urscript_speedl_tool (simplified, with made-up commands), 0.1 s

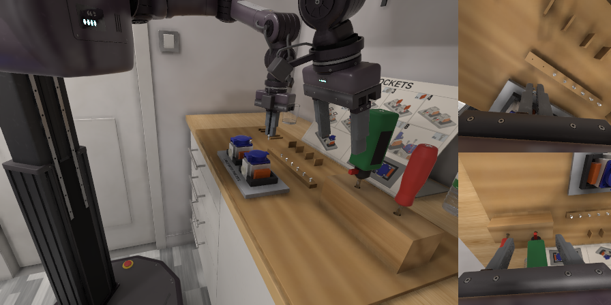R 196 125 366, 33 94 10, -30 0 95, 70. L 140 222 671, 0 100 -3, 73 -2 -68, 6. Base. Camera 317, 2 41 91, 100 -5 0

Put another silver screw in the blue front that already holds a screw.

right: speedl(in_tool([0.001, 0.003, -0.003, 0.00, 0.00, 0.00]), a=5)
right: rq_move(93)
left: speedl(in_tool([-0.150, -0.149, -0.108, -0.04, -0.16, -1.32]), a=5)
left: rq_move(255)
set_base([0.000, 0.000, 0.00])
